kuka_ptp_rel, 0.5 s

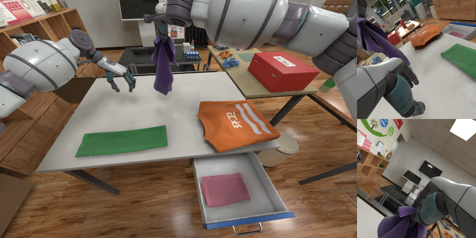R joints 127 35 -85 103 34 -64 71, 892 -2 1186, 53 10 -84, 83 14 54, 2, tips 21 46 154, 29 69 155, 5 68 156. L joints 104 43 -66 72 109 -82 -65, 830 245 953, 0 0 -100, 0 100 0, 52, tips 22 -22 153, 30 -94 154, 6 -94 155. Torso joints 402. Base. Head -6 49. Camera 225 -8 1350, 66 -6 -75, -10 -100 0

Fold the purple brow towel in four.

R: PTP_REL {A1 -0.45, A2 -1.95, A3 -1.12, A4 -2.29, A5 7.24, A6 -1.92, A7 -2.96}
R: GRIP(0.0)
L: PTP_REL {A1 0.19, A2 -0.01, A3 0.04, A4 0.01, A5 0.01, A6 -0.10, A7 0.08}
L: GRIP(52.1)
SET_torso({t1 -1.7})
